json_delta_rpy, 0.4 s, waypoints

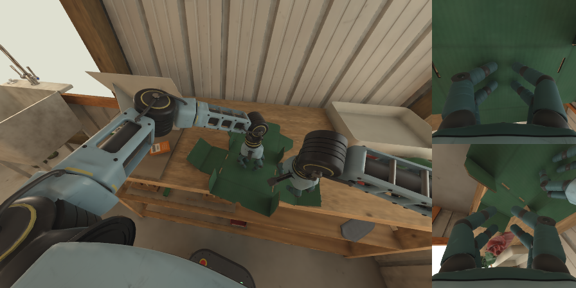R 419 -107 985, 33 -9 -94, 73 65 19, 22, tips 18 -19 131, 19 19 131, -19 19 131, -19 -18 131. L 513 25 869, 0 -10 -100, 0 -100 10, 22, tips 19 20 131, 19 -18 130, -19 -19 130, -19 20 131. Base. Head 22 48. Camera 124 30 1400, 62 25 -74, 38 -93 0

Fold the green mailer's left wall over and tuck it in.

{"right": {"position": {"x": -45.1, "y": 13.1, "z": -17.6}, "rotation": {"roll": -22.1, "pitch": 7.5, "yaw": 30.5}, "thumb": {"thumb_x": 0.0, "thumb_y": -0.2, "thumb_z": 0.0}, "index": {"index_x": 0.0, "index_y": -0.2, "index_z": 0.1}, "middle": {"middle_x": 0.0, "middle_y": -0.3, "middle_z": 0.6}, "ring": {"ring_x": 0.0, "ring_y": -0.3, "ring_z": 0.1}}, "left": {"position": {"x": -0.1, "y": -0.4, "z": -7.2}, "rotation": {"roll": -0.5, "pitch": 0.2, "yaw": 0.0}, "grip": 0.22, "thumb": {"thumb_x": 0.0, "thumb_y": 0.2, "thumb_z": 0.1}, "index": {"index_x": 0.0, "index_y": -2.7, "index_z": 1.6}, "middle": {"middle_x": 0.0, "middle_y": -0.6, "middle_z": 1.2}, "ring": {"ring_x": 0.0, "ring_y": 0.4, "ring_z": 0.1}}, "base": {"forward": 0.0, "left": -0.1, "turn_left": 0.0}, "head": {"pan": -0.1, "tilt": 0.0}}
